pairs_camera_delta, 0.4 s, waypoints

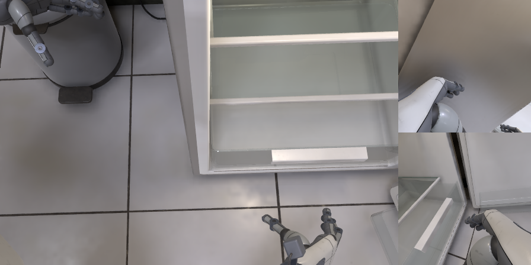R 186 161 774, -16 -44 88, 99 -3 17, 96, tips 15 -12 123, 21 106 124, 4 106 125, -13 107 122, -28 104 102. L -206 -161 669, 76 65 7, -62 75 -22, 96, tips 15 12 123, 21 -106 124, 4 -106 125, -13 -107 122, -28 -104 102. Camera 1104, -2 -30 -95

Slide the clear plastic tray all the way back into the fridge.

R: position x=-4 y=-43 z=+80 rotation rx=-2.4 ry=+9.3 rz=-8.8
